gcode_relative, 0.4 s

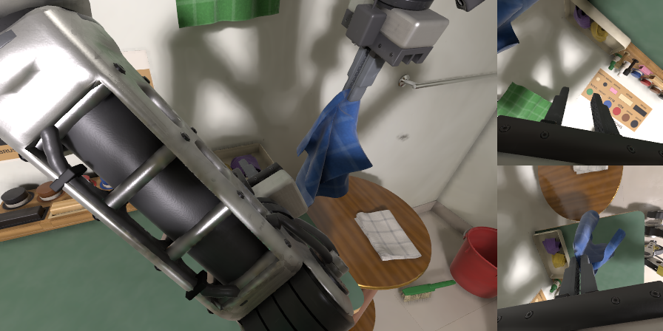R 457 -237 1136, 28 4 -96, -95 -16 -28, 4. L 394 -38 1043, 96 9 -25, -19 90 -40, 36. Base. Head -10 37. Camera 126 -15 1265, 79 -14 -60, -17 -99 0

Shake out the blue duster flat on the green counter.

T1 G91 G1 X6.4 Y7.4 Z8.6 A-0.1 B-0.4 C0.0 S4.8
T2 G91 G1 X3.0 Y6.0 Z3.3 A5.4 B-4.6 C-5.0 S36.0
